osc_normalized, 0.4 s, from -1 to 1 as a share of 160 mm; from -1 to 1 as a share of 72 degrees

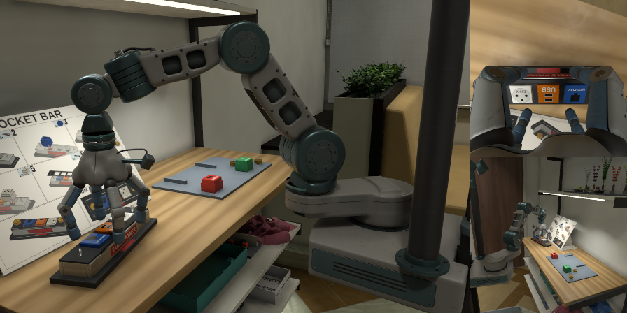R 477 427 58, 0 0 -100, 37 93 0, 108, tips 0 -64 157, 64 0 157, 0 64 157, -64 0 157. Base. Camera -159 871 392, 56 -78 -26, -82 -58 -2

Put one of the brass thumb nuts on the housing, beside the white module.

[0.022, -0.114, 0.175, 0.000, 0.000, 0.000, -0.35, 0.000, 0.000, 0.000, 0.000, 0.000, 0.000, 0.000, 0.000, 0.000, 0.000, 0.000, 0.000, 0.000, 0.000, 0.000]
